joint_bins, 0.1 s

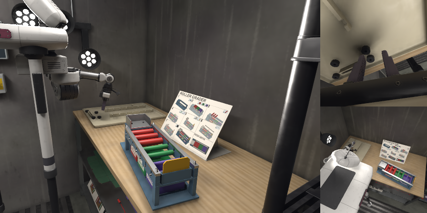R joints -100 100 93 122 82 96 -4, 508 272 95, -23 7 -97, -31 -95 0, 37. Torso joints 637. Base. Camera 97 -1164 516, 51 82 -27, 85 -52 4

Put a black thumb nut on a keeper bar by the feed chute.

127 128 129 126 129 128 128 85 128 128 128 128
